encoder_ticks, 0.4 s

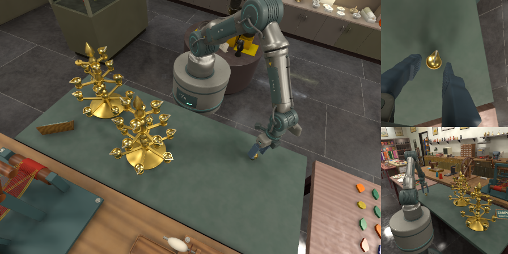R joints -62 41 98 3 41 0, 297 509 56, -3 1 -100, -86 51 3, 50. Torso joints 158. Base. Camera 921 423 878, -53 -25 -81, -54 84 9
1348,2517,3161,2079,2515,2053,50,158,0,0,2048

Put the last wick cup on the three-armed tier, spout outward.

1350,2537,3165,2072,2487,2062,50,158,0,0,2048
